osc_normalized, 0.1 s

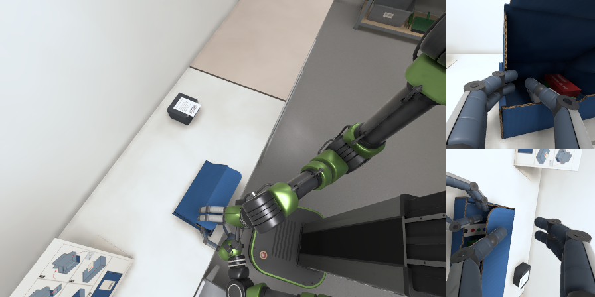R 448 81 230, 81 17 -57, 56 12 82, 42, tips 0 -30 145, 12 29 147, -12 29 147. L 463 98 91, 90 -43 -6, -44 -90 -2, 12, tips 0 15 145, 12 -13 146, -12 -15 147. Base. Camera 355 138 903, 16 -39 -91, -96 -29 -4

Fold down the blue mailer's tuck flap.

[-0.005, 0.004, -0.050, 0.000, 0.000, 0.000, 0.25, 0.000, 0.000, 0.000, 0.000, 0.000, 0.000, 0.000, 0.000, 0.000, 0.000, 0.000, 0.000, 0.000, 0.000, 0.000, 0.75, 0.000, 0.000, 0.000, 0.000, -0.001, 0.006, 0.000, 0.000, 0.000, 0.000, 0.000, 0.000]
